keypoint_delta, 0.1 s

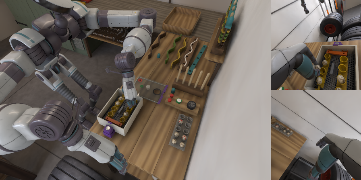R -116 598 171, -1 100 0, 90 1 -44, 119, tips 21 -14 152, 30 130 154, 6 130 155. L -46 758 513, 0 100 1, -31 -1 95, 7, tips 21 -38 153, 24 -76 155, 8 -55 81. Base. Camera 880, -1 78 63, 100 2 0

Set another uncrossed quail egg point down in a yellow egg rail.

R500499500500500500500500500t500500500i500500500m500500500 L497510501502500493498500507t501494499i500506498m500500500 B500500500
